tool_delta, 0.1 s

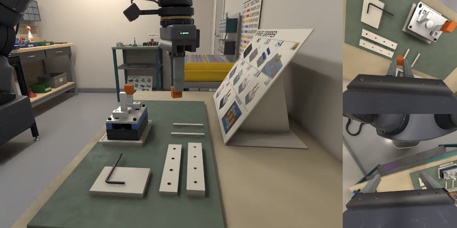R -372 -54 212, 0 100 0, 31 0 95, 110. L 11 112 470, 1 100 0, -24 0 97, 16. Base. Camera 266, 0 36 93, 100 1 0

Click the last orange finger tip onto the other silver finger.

R500500500500500500500 L552526486500501519484 B500500500
